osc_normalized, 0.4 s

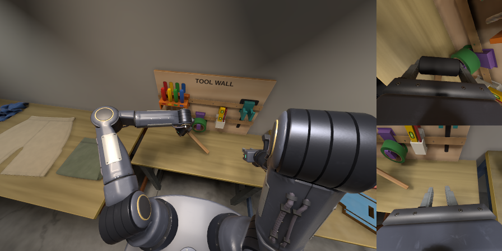R 425 -235 974, 69 9 -72, 16 -99 2, 30. L 546 116 927, 42 7 -90, 76 -57 31, 89. Base. Camera 50 13 1549, 65 11 -76, 17 -99 0

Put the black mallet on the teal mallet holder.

[-0.222, -0.383, 0.154, -0.027, 0.187, 0.060, 0.46, 0.010, -0.428, 0.200, 0.199, -0.215, -0.215, -0.43, 0.000, 0.000, 0.000]
